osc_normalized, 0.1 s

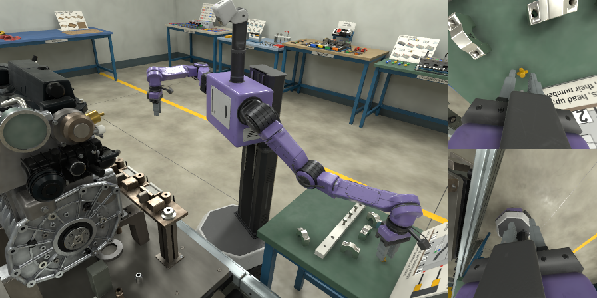R 319 -411 176, 0 0 -100, -50 -86 0, 30. L -139 763 33, 0 0 -100, -99 17 0, 29. Base. Camera 690 1138 823, -40 -77 -49, -90 44 3

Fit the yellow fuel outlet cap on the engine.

[0.000, 0.000, 0.000, 0.000, 0.000, 0.000, 0.37, 0.000, 0.001, -0.011, 0.000, 0.000, 0.000, 0.37, 0.000, 0.000, 0.000]
